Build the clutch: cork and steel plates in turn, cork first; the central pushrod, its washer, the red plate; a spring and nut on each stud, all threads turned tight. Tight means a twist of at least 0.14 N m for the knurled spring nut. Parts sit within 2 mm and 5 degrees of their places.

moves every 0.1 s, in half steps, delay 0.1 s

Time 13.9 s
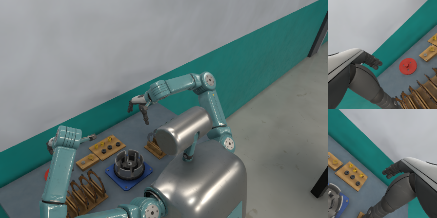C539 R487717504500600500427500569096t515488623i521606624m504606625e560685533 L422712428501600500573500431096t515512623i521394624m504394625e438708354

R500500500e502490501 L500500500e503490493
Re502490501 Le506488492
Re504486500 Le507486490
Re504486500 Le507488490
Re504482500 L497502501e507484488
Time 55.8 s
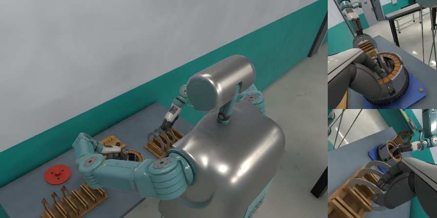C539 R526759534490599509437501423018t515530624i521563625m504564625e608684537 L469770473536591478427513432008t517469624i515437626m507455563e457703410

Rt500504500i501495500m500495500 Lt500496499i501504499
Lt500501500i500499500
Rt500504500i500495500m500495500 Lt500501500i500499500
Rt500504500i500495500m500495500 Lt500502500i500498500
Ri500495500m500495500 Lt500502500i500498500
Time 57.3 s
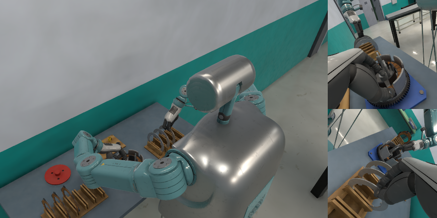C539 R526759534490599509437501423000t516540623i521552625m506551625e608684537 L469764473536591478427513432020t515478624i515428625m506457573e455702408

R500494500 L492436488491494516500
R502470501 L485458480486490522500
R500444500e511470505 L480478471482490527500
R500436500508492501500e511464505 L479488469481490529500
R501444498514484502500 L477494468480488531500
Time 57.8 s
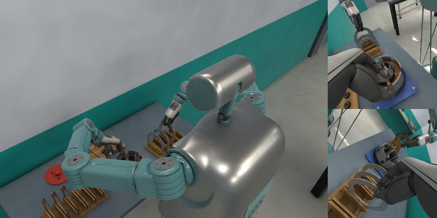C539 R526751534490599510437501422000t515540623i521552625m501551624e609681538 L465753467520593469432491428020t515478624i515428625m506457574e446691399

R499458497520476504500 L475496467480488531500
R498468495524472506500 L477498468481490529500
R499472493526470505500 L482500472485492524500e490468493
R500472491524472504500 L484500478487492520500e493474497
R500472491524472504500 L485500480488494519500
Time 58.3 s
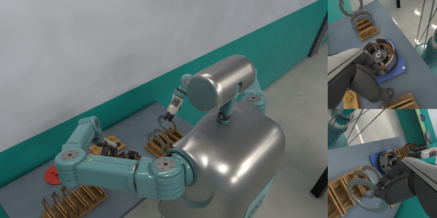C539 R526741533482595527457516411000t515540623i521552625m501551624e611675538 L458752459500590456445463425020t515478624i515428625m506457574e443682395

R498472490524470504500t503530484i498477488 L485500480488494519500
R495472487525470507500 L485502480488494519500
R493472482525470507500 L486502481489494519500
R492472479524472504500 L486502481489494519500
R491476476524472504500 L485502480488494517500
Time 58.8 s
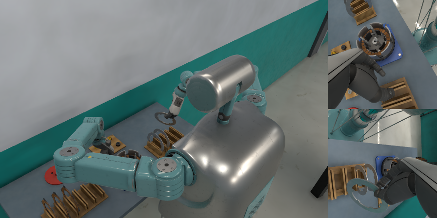C539 R524733530468585541480536409000t515540623i521552625m501551624e611672539 L454752453488583446457446427020t515478624i515428625m506457574e442678395

R487480475525470507500e486484503 L485502480488494517500
R484482471526470505500 L486502481488494519500
R482484466524470504500 L486504481488494519500
R481490463524470506500 L484504482489494519500
R479494463524470506500t502530484 L485504480489494519500
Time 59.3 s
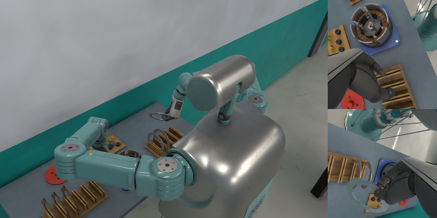C539 R520728522452573548502556417000t515540623i521552625m501551624e606669539 L449753447478574436472432432020t515478624i515428625m506457574e442676396

R478498460526472505500 L485504480488494517500
R477502457526472505500 L485504480488492517500
R475506456524470506500 L485504480488492519500
R475510456524470506500 L486506481488494519500
R474514454525472507500 L486506481489494519500
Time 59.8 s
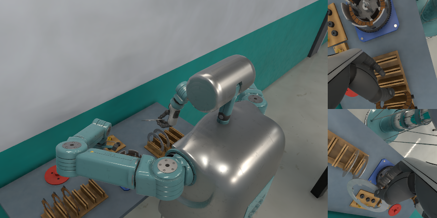C539 R513728512435559548519574436000t515540623i521552625m501551624e596670540 L445753441471562427488422439020t515478624i515428625m506457574e442675398

R473516453525472507500 L485506480489494519500
R471518452524470504500 L483506479488494519500e504496515
R470524448524470504500 L484508482488494517500
R469528447525470507500 L484508482488494517500
R467530446525470507500 L485508480488494519500
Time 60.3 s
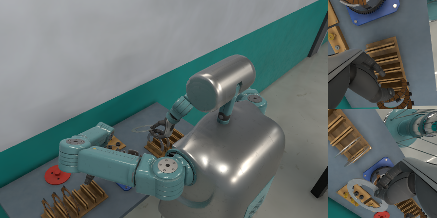C539 R504733498420545540530587461000t515540623i521552625m501551624e580674538 L440755436466548419506415447020t515478624i515428625m506457574e443675401

R466536444526472505500 L485508480489494519500
R464542443524472506500t501530484 L486510481489494519500
R466550444524472506500 L485512480488494517500
R471562452522474505500 L486514483488494517500
R478572464518480504500e459538464 L488516484489494519500
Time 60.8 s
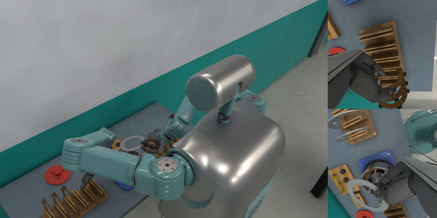C539 R494744483409533527531595491000t514540623i521552625m501551624e562683529 L436757431464533413523413457020t515478624i515428625m506457574e445678405

R488570482510488502500e479536473 L489518484489494519500
R498558495 L490518487489494515500
R503534499 L494510493493496510500
R502512501
hold
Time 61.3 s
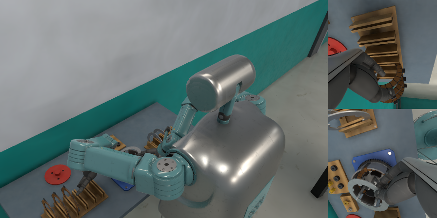C539 R492758479407530522530595499000t514540623i521551625m501551624e557692523 L433760427465521409537413466020t515478624i515428625m506457574e448683409

hold
R498506499497500497500 L489500486
R497514501496500494500 L476502474
R497516501 L475502472
R500514500 L481500479498500499500
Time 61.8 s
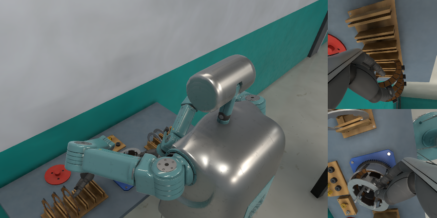C539 R492760479408533521533594498000t514540623i521551625m501551624e557692523 L430760424465521409537413466020t515478624i515428625m506457574e447682406

L490500489
R500502500 L497500497
hold
hold
R500496500501500498500t500523489i498482491m503490495 Lt500497500i500502500
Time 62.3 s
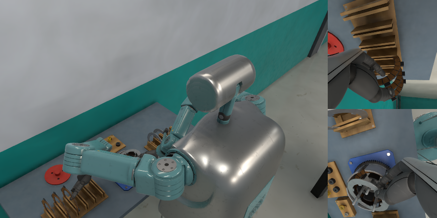C539 R492762479408533521533594498000t514540623i521551625m501551624e557693523 L428760422465521409536413466020t515478624i515428625m506457574e445682404

R499494502t500508497i499494498m501497499 Lt500495500i500504500
R500492500t500499500i500501500m500501500
R503492499i500502500 Lt500496500i500504500
R515488496t500499500i500502500m499502500 Lt500496500i500504500
R527486494t500499500i500502500m499503500 Lt500496500
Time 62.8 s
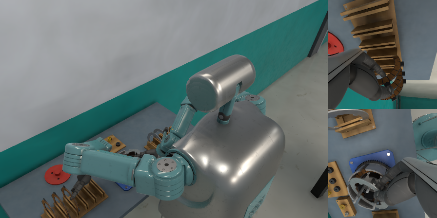C539 R492760479408534521534594498001t514537624i521553625m501552625e556692523 L428760422465521409536413466013t515472624i516432625m506457574e445682404

R529480493t500495500i500506500m499508500 Lt500496500i500504500
R522474494497502501500t500492500i500511499m501510500 Lt500501500i500504500
R514470502490512498500t501494500i500509500 Lt500499500i500501500
R509468510482522496500i500505500m503504500 Lt500494498i500506498m500500499
R508472517478526495500 Lt501486496i501510496m500500497
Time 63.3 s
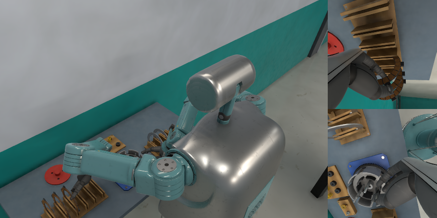C539 R498753478410536525534593491018t515531624i521564625m502563625e559690525 L428760422465521409536413466010t515471625i516435626m506457574e445682404

R510480522478528495500 L500494500t501484495i502514496
R511486525476530496500 L500472500i502513496m500500497e493476495
R510488526476528496500 L500446500501500498500m500500497e488458488
R510488526478528495500 L503428503506502492500i502514496m500500497
R510488526478528495500 L507426510511504485500m500500497
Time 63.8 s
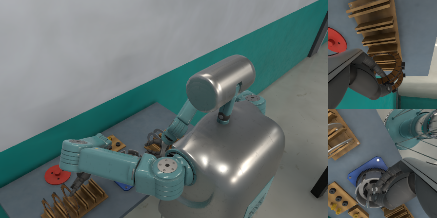C539 R501749485420546538532587463018t515530624i521564625m504563625e566688530 L429752422465522409535413466007t515468624i516436625m506456570e444677403

R509490524478528495500 L515438520514506478500t502487496m500500497
R510492526477528497500 L524454530517508472500
R511494529477528497500 L531468538520510469500m500500497
R509494528476526494500 L532476540520510469500
R510492526476526494500 L534482541520508469500
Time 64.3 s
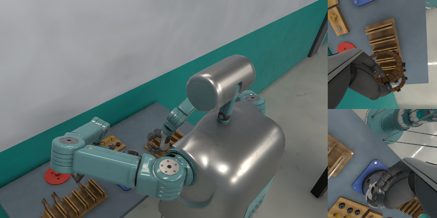C539 R505747493434558547523575438018t515530624i521564625m504563625e575686534 L435740429466544417511414450007t515468624i516436625m506456565e441667395

R510492526477528497500 L534486543520508469500t503487496m500499498
R511494529478528495500 L534490543520510469500e499496493
R509494528478528495500 L534492541520510469500e499498493
R509494528478528495500 L534496543522508470500e499504493
R511494529477528497500 L532500542520508469500
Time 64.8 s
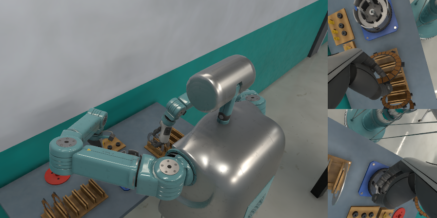C539 R508746500449571548507559420018t515530624i521564625m504563625e583685537 L444738441475567430483426435007t516468624i516436625m506455563e440666393

R511494531477528497500 L532500540520508469500
R511496529476526494500 L534502541521510468500
R511498529476526494500 L532504542523510468500
R509498528478528495500 L532508542522510470500
R511498531478528495500 L532510540520508469500
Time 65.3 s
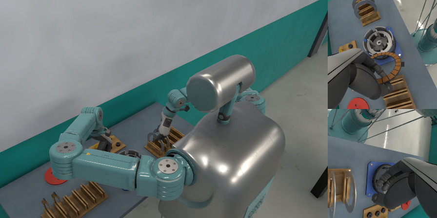C539 R512745508464583542487541409018t515530624i521564625m504563625e592684538 L454739453491584446458448426007t516468624i516436625m506455563e440671393

R511498531477528497500 L531514540520508469500
R511498531477528497500 L531518540520510469500
R511498531476528494500 L530520537522510470500
R512500532476526494500 L528524536522510470500
R512502532478526495500 L526530535521508468500e514542517
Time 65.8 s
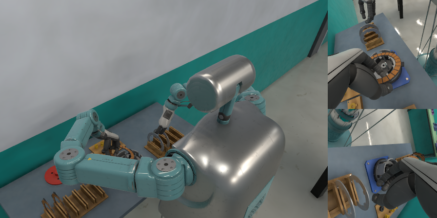C539 R515745515478593531465522409018t515530624i521564625m504563625e599683538 L463744464512592462441476423007t516468624i516436625m506455563e442680395

R511504531478528495500 L524538530521508468500
R511506529478528495500 L519544526522510470500
R511508529477528497500 L511554514518510473500t500488497i502515495
R510512526480526496500 L506560507514508478500
R507524518484520497500 L503562503510504487500
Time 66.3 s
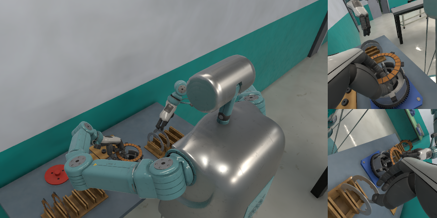C539 R519747523488598515443506418018t515530624i521564625m504563625e605684538 L468755471535591477432507427007t516468624i516436625m506455563e448694401

R501530512488514497500 L502556501
R502522505e498504499 L500534500
R500508500498502499500e497496501
hold
hold
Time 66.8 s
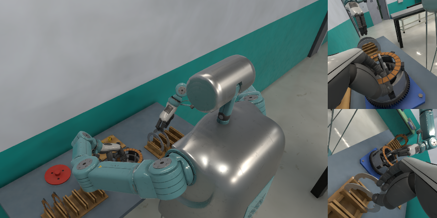C539 R519751525491599509436501423018t515530624i521564625m504563625e605686537 L469765472539590479432512428008t516468624i516436625m506455563e453701404

R499518502 L500510500496498505500
R498536505501500503500 L499520502494496508500
R498538505 L501524503495496507500
R498528504 L500522500
R499516502 L500514500
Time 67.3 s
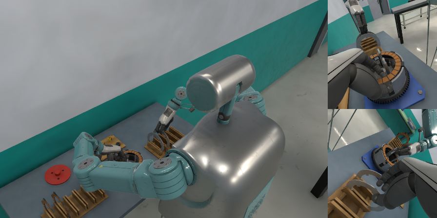C539 R519758526490599509436500423018t515530624i521564625m504563625e605689536 L469769472535591477433507426008t516468624i516436625m506455563e454701405

R500506500500498500500
hold
hold
Rt500502500i500498500m501498500 L501500498t500490497i501511497
Rt500504500i500496500m501496500 Lt500497499i500504499
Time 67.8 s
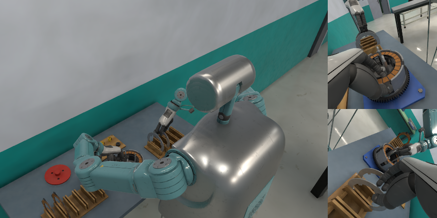C539 R519759526490599509437500423018t515530624i521564625m504563625e604690536 L469770472535591477433507426008t516469624i516436625m506455563e454702406

Ri500496500 Lt500501500i500499500
Rt500503500i500495500m500496500 Lt500501500
Rt500503500i500495500m500496500 Lt500502500i500498500
Ri500495500m500496500 Lt500503500i500497500
Rt500503500i500495500m500496500 Lt500507500i500493500m500500502
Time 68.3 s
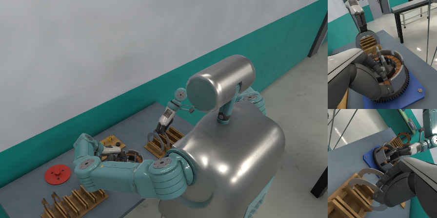C539 R519759526490599509437500423007t515535624i521557625m504557625e604690536 L469770472535591477433507426010t516470624i515435625m506455563e454702406

Rt500503500i500495500m500496500 Li500492500m500501506
Rt500503500i500495500m500496500 Lt500505500i500496500m500500506
Rt500503500m500496500 Lm500500506
Rt500505498i499495498m500499499 Li500501500m500500506
Rt502518493i498488494m500496497
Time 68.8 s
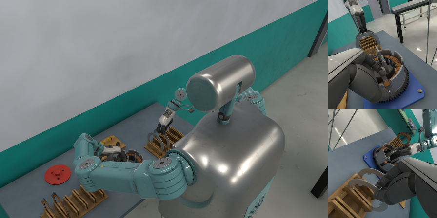C539 R519759526490599509437500423000t515537624i522552626m504552625e604690536 L469770472535591477433507426020t515477624i515428625m506456570e454702406

Rt504529486i498481490m500493495
Rt504531484i498479488m500491495
Ri499478489 L500494500m500500501
L500462500e481476489
L498430499499500502500
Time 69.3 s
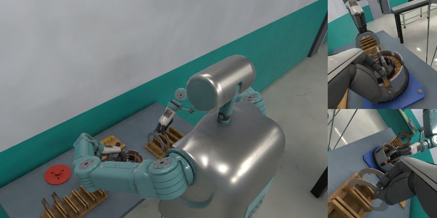C539 R519759526490599509437500423000t516540623i521552625m503551624e604690536 L469769472535591477433507426020t515477624i515428625m506456574e454702405

L492424492494498508500
R500494500 L488436482488494517500
R500470500 L480458471482492525500
R500444500502500501500 L470478463481492529500
R501438498508492501500 L468490460478490530500
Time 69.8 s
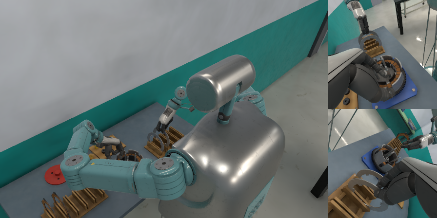C539 R519755526489599509437500423000t516540623i521552625m503551624e604689536 L465753467523593469437490423020t515477624i515428625m506456574e446690398

R501446498514484502500 L468496458477490532500
R500462496520476504500 L468498458479490532500e487460485
R501472494524472504500 L469498460480490531500
R501478494524472504500 L473498466482492525500
R499478493524470504500t503529485i498477487 L481500474485494520500
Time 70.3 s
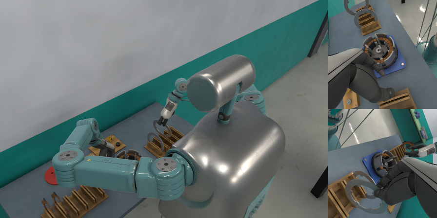C539 R519744525483596523452513413000t515541623i521552625m503551624e605683538 L455752456500588453451459423020t515477624i515428625m506456574e442680393

R498478490526470505500 L483502479488496517500
R499478488525472507500e494482504 L483502479488496517500
R497478486524472506500 L484500478488496517500
R496478485524470504500 L482500477488494517500
R493480482526470505500 L483502479490494518500
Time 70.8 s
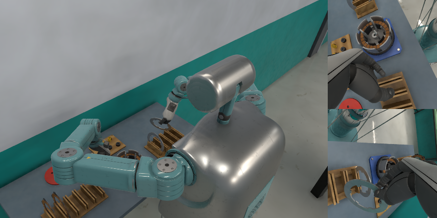C539 R518737523470588538475531408000t515540623i521551625m503552624e604679539 L450752449489582443463444426020t515477624i515428625m506456574e441677392

R492482479526470505500 L482504477488496517500
R489484475524472504500 L482502477488496517500
R488486473524472506500 L483502479488496517500
R487490470525470507500 L483504479488494517500
R487494470526470505500 L484504478488494517500e500490509
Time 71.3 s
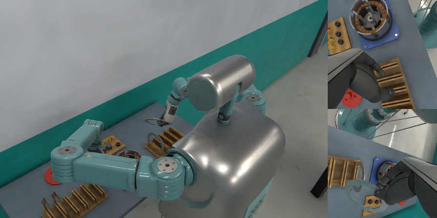C539 R514733517454576547498552415000t515540623i521551625m503552624e600677539 L445752443479573434476431431020t515477624i515428625m506456574e441675392

R485496469524472504500 L484504478490496518500
R484498467524472506500 L483504479490496518500
R483502464525470507500 L484506478489494515500
R483504464526470505500 L481504479488494517500
R481506463526472505500 L481504479488496517500
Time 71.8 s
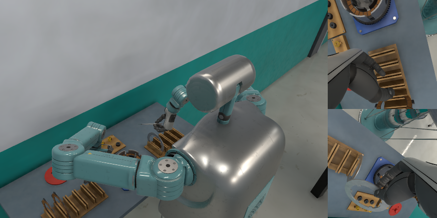C539 R509732508438561549516571431000t515540623i521551625m503552624e592678539 L440753436473562426491422438020t515477624i515428625m506456574e441673394

R480510461525472507500 L482506477488496517500
R479514458524470506500 L482506477488494517500
R478514460524470504500 L484508478488494517500
R477518457526472505500t502529485i498478488m502490495e447508486 L483508479488496517500
R476522455525472507500 L481508479488496517500
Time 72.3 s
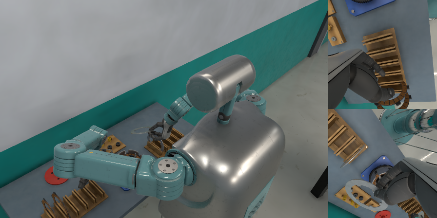C539 R503734499424549543527584453000t515540623i521551625m503552624e580681537 L435754431468550420505416446020t515477624i515428625m506456574e441674395

R474524454524470506500 L482508477490494518500
R474528454524470504500 L482508477490494518500
R473532453526470505500 L483508479488496517500
R473540451525472507500 L483510479488496517500
R478554460522476505500 L483514479488496517500
